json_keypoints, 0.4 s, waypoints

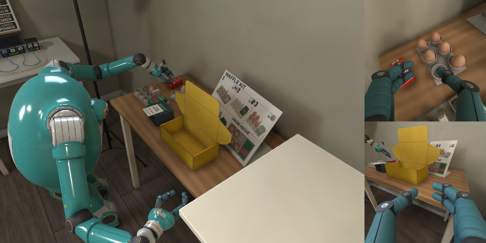R 306 -532 111, 81 57 -12, 58 -81 9, 28, tips 0 -23 145, 12 22 147, -12 22 147. L 638 252 110, 74 -13 -66, -34 -92 -20, 44, tips 0 31 145, 12 -31 147, -12 -30 147. Base. Camera 67 -1056 916, 35 70 -62, 89 -45 0
{"right": {"points": [208.8, -601.0, 125.6, 292.0, -513.0, 108.8, 320.1, -551.8, 113.1], "thumb": [0.0, -23.1, 145.4], "index": [11.5, 22.1, 146.8], "middle": [-11.5, 22.1, 146.8]}, "left": {"points": [549.8, 267.9, 189.7, 627.3, 222.6, 103.8, 649.5, 281.6, 116.9], "thumb": [0.0, 31.1, 145.5], "index": [11.5, -30.6, 146.8], "middle": [-11.5, -30.2, 146.6]}, "base": [0.0, 0.0, 0.000]}

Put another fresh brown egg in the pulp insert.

{"right": {"points": [209.0, -601.0, 125.8, 292.2, -512.8, 109.0, 320.3, -551.7, 113.4], "thumb": [0.0, -23.4, 145.5], "index": [11.5, 22.0, 147.0], "middle": [-11.5, 22.0, 147.0]}, "left": {"points": [615.0, 237.9, 166.9, 696.9, 192.1, 85.6, 718.3, 250.7, 99.2], "thumb": [0.0, 30.6, 145.5], "index": [11.5, -31.0, 146.7], "middle": [-11.5, -30.3, 146.6]}, "base": [-0.1, 0.0, 0.000]}
